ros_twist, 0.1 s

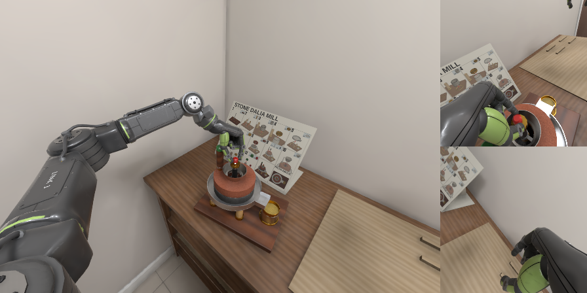R 518 -282 324, 0 0 -100, 100 9 0, 24, tips 15 20 124, 15 74 125, 6 43 74, -10 40 66, -21 39 59. L 536 212 238, -22 -33 -92, -78 63 -4, 7, tips 16 -30 124, 16 -60 126, 6 -44 68, -10 -41 60, -22 -40 54. Base. Head 28 36. Camera 101 41 617, 72 38 -58, 47 -89 0

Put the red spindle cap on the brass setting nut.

right_twist: {linear: {x: 0.000, y: 0.000, z: 0.000}, angular: {x: 0.00, y: 0.00, z: 0.00}}
right_gripper: {position: 0.024}
right_thumb: {thumb_x: 0.000, thumb_y: 0.000, thumb_z: 0.000}
right_index: {index_x: 0.000, index_y: 0.000, index_z: 0.000}
right_middle: {middle_x: 0.000, middle_y: 0.000, middle_z: 0.000}
right_ring: {ring_x: 0.000, ring_y: 0.000, ring_z: 0.000}
right_little: {little_x: 0.000, little_y: 0.000, little_z: 0.000}
left_twist: {linear: {x: 0.000, y: 0.000, z: 0.000}, angular: {x: 0.00, y: 0.00, z: 0.00}}
left_gripper: {position: 0.009}
left_thumb: {thumb_x: 0.000, thumb_y: 0.027, thumb_z: -0.001}
left_index: {index_x: -0.003, index_y: -0.027, index_z: 0.000}
left_middle: {middle_x: 0.000, middle_y: 0.000, middle_z: 0.000}
left_ring: {ring_x: 0.000, ring_y: 0.000, ring_z: 0.000}
left_little: {little_x: 0.000, little_y: 0.000, little_z: 0.000}
cmd_vel: {linear: {x: 0.000, y: 0.000}, angular: {z: 0.00}}
head: {pan: 0.00, tilt: 0.00}
